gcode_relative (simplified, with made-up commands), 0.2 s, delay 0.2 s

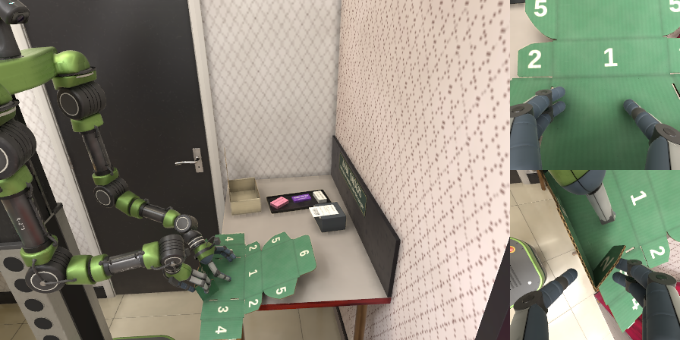R 453 -103 916, 46 18 -87, 86 -31 39, 51, tips 0 -34 146, 12 34 147, -12 33 147. L 549 26 883, 72 0 -70, -9 -99 -9, 84, tips 0 51 146, 12 -50 147, -12 -50 147. Base. Camera 693 -974 1797, -2 89 -45, 100 -2 -6

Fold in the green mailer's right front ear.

T1 G91 G1 X0.0 Y0.0 Z0.0 A0.0 B0.0 C0.0 S50.4
T2 G91 G1 X0.0 Y0.0 Z0.0 A0.0 B0.0 C0.0 S87.1
